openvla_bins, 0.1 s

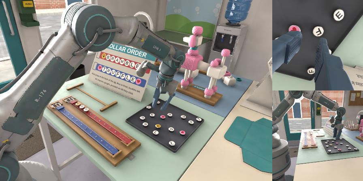R 94 67 859, -21 81 55, -87 -41 27, 28. Base. Camera 1370, 4 -87 -50

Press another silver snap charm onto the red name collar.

144 132 131 127 142 136 80 128 128 128
